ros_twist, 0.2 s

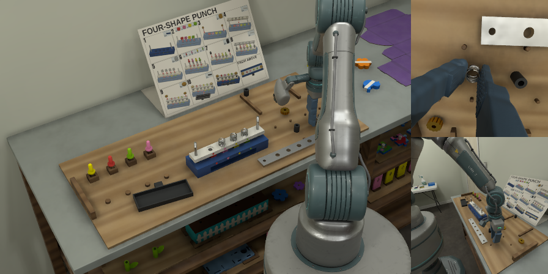R 411 -384 31, 0 0 -100, 42 91 0, 19. Base. Camera -482 761 1174, 60 -47 -65, -64 -77 -4

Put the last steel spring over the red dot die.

twist: {linear: {x: 0.001, y: 0.001, z: 0.185}, angular: {x: 0.00, y: 0.00, z: 0.00}}
gripper: {position: 0.000}
cmd_vel: {linear: {x: 0.000, y: 0.000}, angular: {z: 0.00}}
